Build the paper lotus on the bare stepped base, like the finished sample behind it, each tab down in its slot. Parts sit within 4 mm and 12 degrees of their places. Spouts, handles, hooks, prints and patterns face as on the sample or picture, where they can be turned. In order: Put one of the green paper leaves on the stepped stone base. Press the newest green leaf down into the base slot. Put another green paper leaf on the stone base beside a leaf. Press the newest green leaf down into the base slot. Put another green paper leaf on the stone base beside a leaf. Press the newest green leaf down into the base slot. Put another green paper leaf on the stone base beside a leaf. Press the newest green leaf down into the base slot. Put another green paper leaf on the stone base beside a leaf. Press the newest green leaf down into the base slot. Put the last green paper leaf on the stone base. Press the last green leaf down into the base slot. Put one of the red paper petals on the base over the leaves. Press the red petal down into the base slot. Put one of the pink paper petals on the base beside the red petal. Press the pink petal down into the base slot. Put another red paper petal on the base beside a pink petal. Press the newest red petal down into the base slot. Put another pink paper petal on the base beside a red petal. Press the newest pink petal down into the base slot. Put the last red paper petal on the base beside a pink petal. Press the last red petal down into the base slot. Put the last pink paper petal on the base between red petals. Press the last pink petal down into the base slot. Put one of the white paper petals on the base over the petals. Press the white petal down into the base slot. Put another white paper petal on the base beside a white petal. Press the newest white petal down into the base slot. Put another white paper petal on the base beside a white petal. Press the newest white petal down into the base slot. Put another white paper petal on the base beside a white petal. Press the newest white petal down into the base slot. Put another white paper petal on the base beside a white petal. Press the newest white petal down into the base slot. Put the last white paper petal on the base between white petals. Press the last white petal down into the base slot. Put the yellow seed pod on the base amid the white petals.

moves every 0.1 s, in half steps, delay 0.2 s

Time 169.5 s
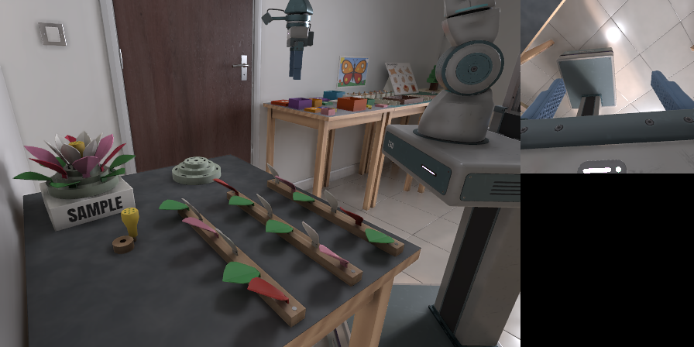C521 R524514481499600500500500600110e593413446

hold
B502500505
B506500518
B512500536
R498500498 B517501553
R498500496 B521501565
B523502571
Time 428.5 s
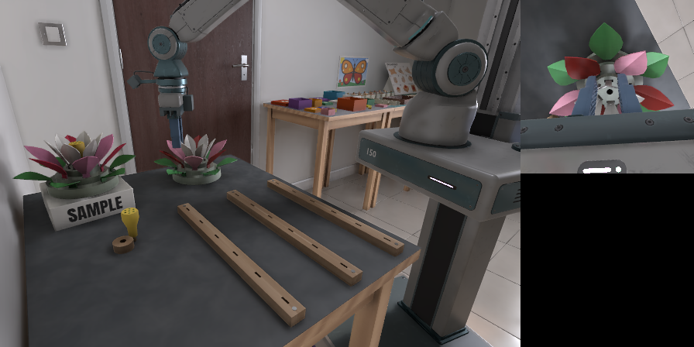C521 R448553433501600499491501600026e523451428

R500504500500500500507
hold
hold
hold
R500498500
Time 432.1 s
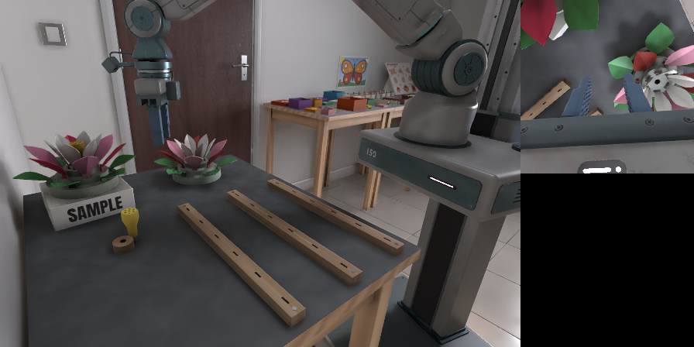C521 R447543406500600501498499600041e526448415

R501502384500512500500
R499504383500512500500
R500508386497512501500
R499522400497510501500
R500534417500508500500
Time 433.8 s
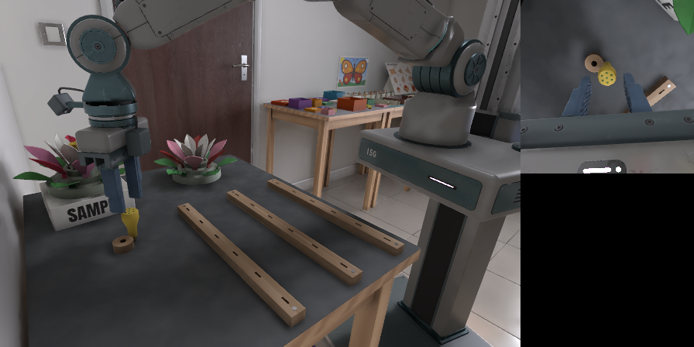C521 R447556359500600500515500599041e523466389

R501524498499500502500
R500524500
R500520500
R500512500
R500508500
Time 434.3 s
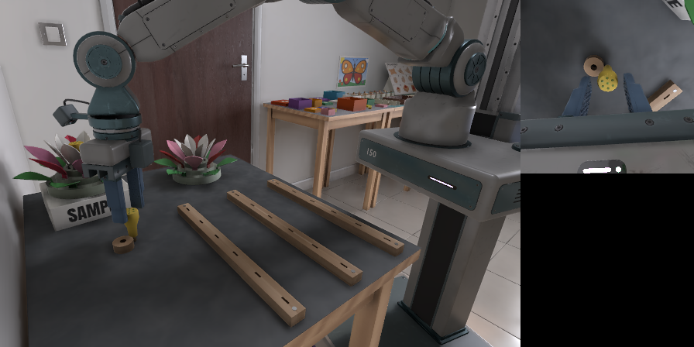C521 R447561359498600499516501599041e523467388

hold
hold
R500498500500500500494
hold
R500500500500500500494
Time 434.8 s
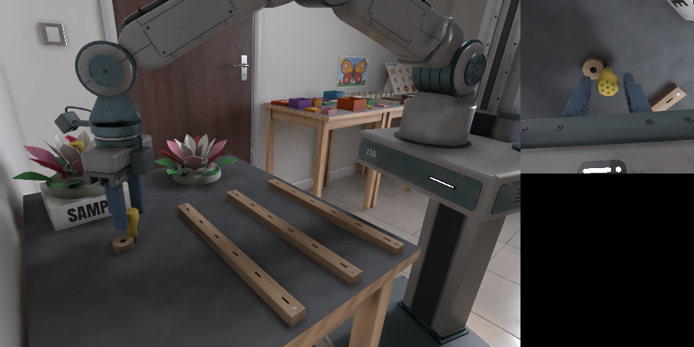C521 R447563359498600499516501599041e523469388

hold
R500500500500500500494
hold
R500500500500500500494
hold
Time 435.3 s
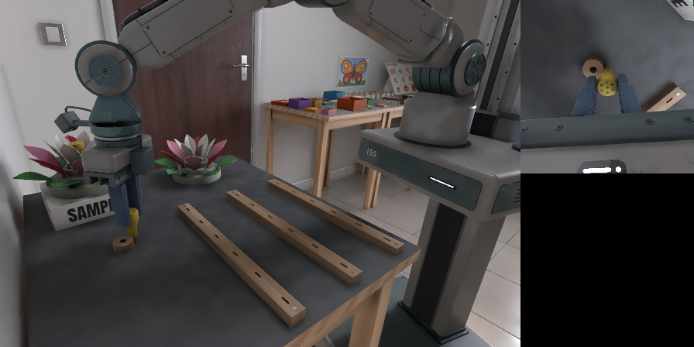C521 R447563359498600499516501599025e523469388

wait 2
R500496500
R500490500
R499474502
R500458506
R503438516500498500500
R506424530
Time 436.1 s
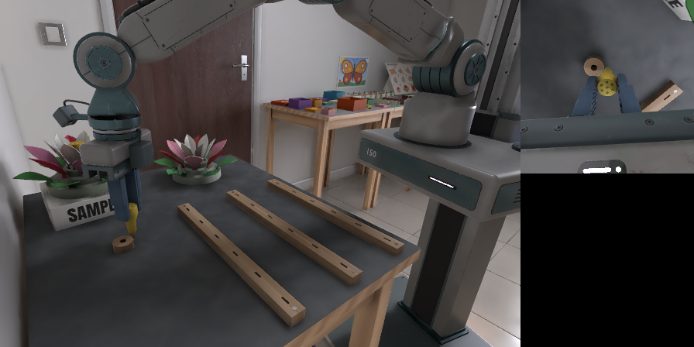C521 R447559359498600499516501599025e523467388

R509416552500496500500
R511420572501494498500
R513432588501492498500
R515446596501490498500
R516466603500490500500
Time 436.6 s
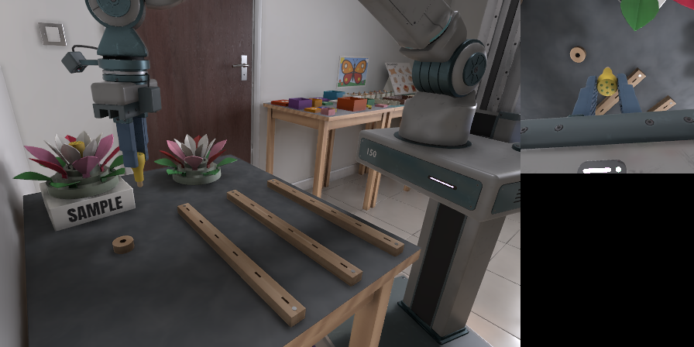C521 R449540371498600499512501599025e528453395

R516482605500490500500
R516494603501490498500
R517498602501490498500
R518500604500490500500
R518500604502490501500
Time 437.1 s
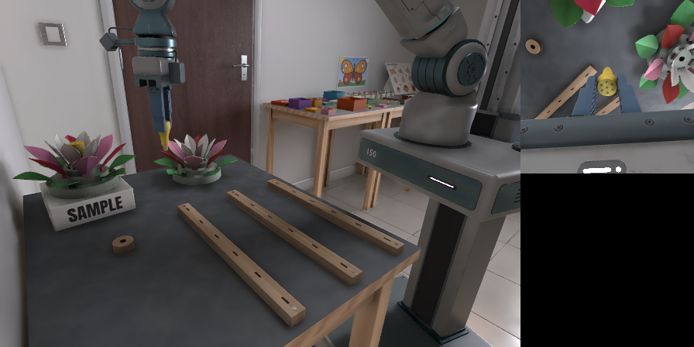C521 R453533398499600499503501600025e533441409

R516506603502490501500
R516514599501490498500
R513526588501492498500
R513538572500494500500
R510550550500496500500
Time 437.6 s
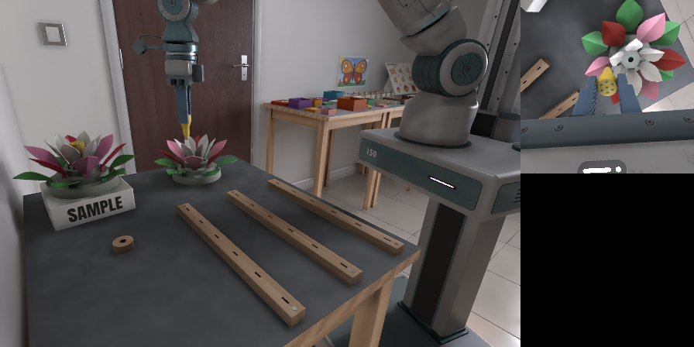C521 R457535424499600499494501600025e535436422

R506552532
R502548513500498500500
R501538504
R500526500
R500518500
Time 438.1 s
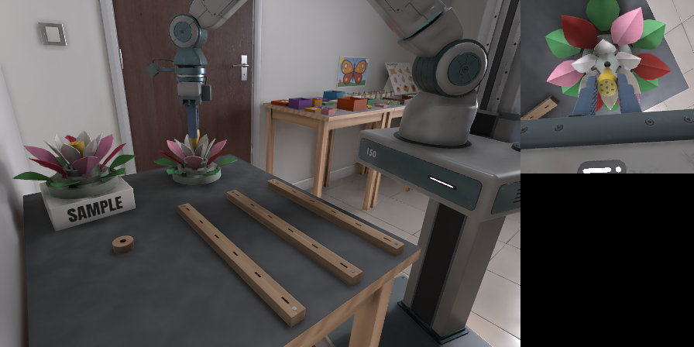C521 R459547434499600499491501600025e532440428

hold
R501504498
hold
hold
hold
R502502501
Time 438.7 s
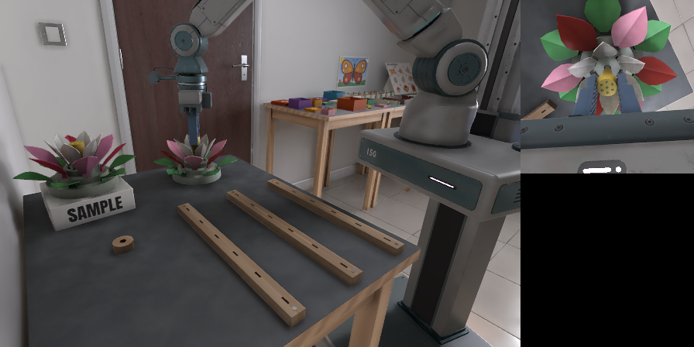C521 R459551434499600499491501600025e530442428

R501506503499500497500
R501508503
R500510500
R501510498
R501512498
R500514500
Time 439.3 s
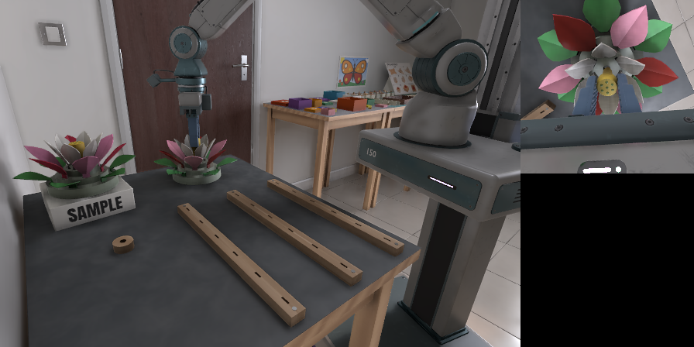C521 R459552434500600499491501600025e529443428

R502516501
R502514501
hold
hold
R500500500500500500500
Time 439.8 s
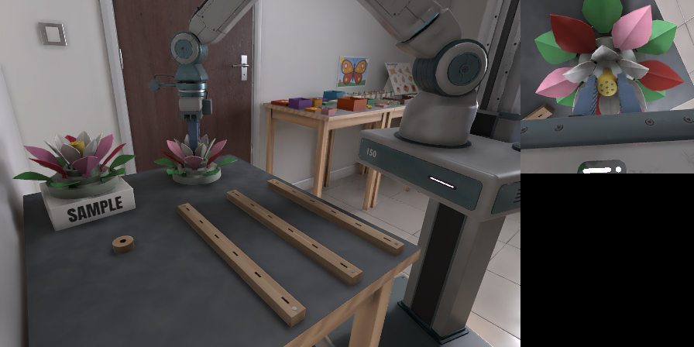C521 R459555434499600499491501600025e528444428

hold
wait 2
R500500500500500500510
R500500500500500500505
hold
hold
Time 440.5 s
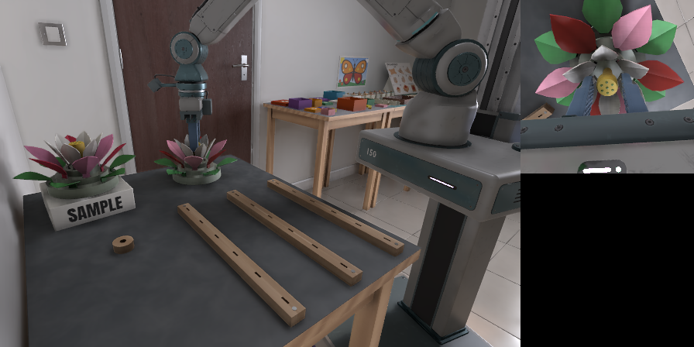C521 R459555434499600499491501600035e528444428

hold
R500496500
R502484501
R501460503
R500436500
R500416500
R508406496501500498540
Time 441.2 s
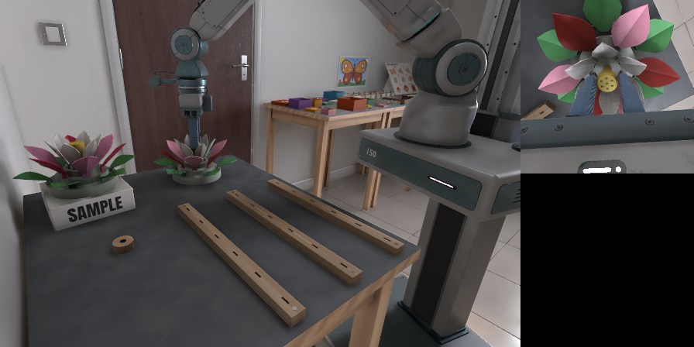C521 R459551434499600499491501600030e530442428

R525402490501500498540
R543410479500500500540
R559426472500500500540
R563450473500500500536
R550476478
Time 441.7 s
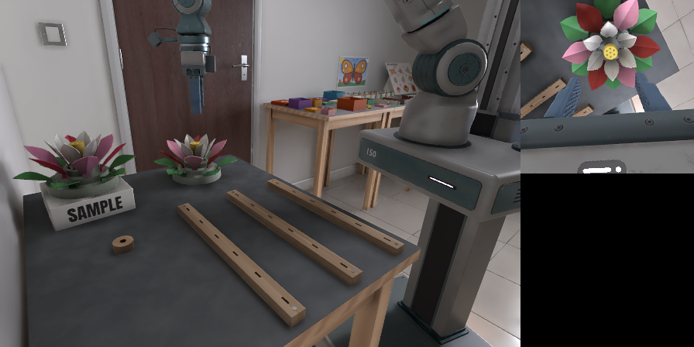C521 R465526431499600499491501600090e545427426

R535494485
R515506493
R505510498
R500510500
hold
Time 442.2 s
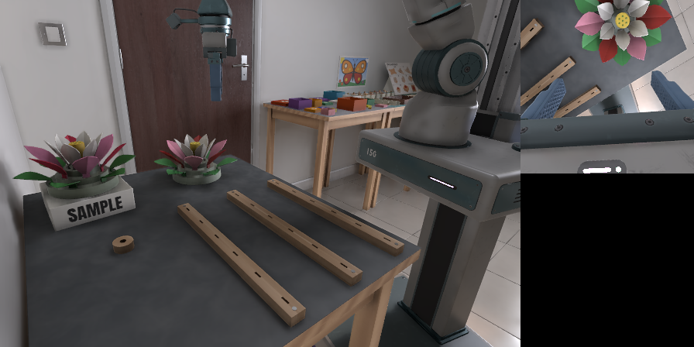C521 R475522427499600499491501600110e553422425

hold
R500500500
hold
hold
hold
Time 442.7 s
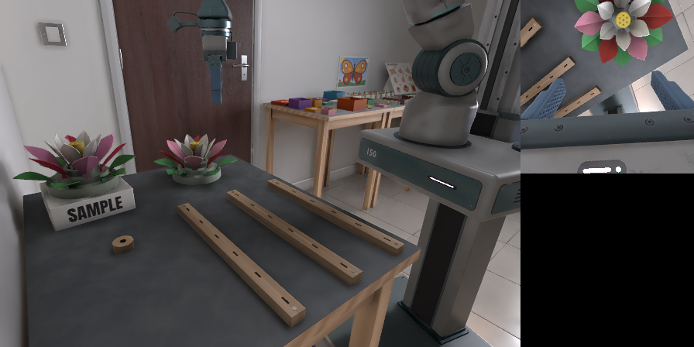C521 R475523427500600499491501600110e552423425

hold
hold
hold
hold
hold
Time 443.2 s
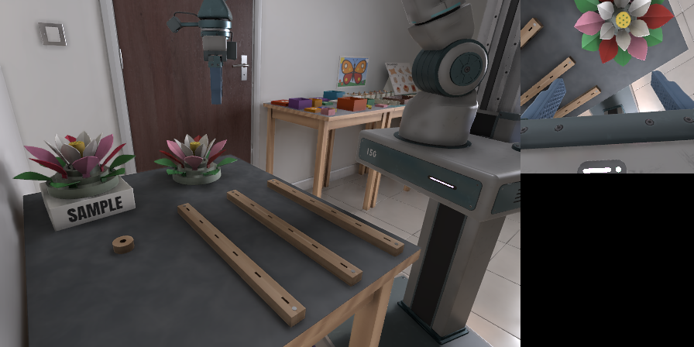C521 R475523427500600499491501600110e552423425

done
